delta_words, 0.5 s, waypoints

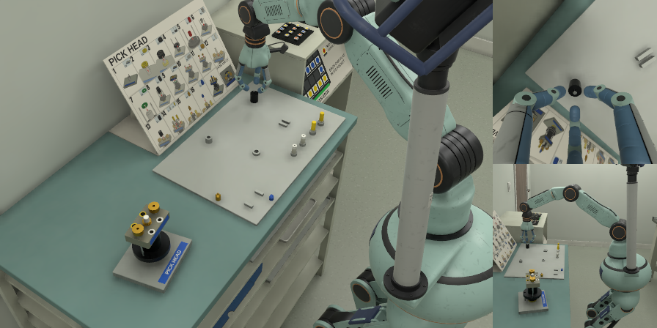R 33 974 1329, 1 100 0, -24 1 -97, 33, tips 0 -25 146, 21 12 146, -21 12 146. Base. Camera 1041, 1 70 71, 100 -1 0

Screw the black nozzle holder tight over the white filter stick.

R down 6 ccw 8 open 1t500500500i500500500m500500500 B500500500
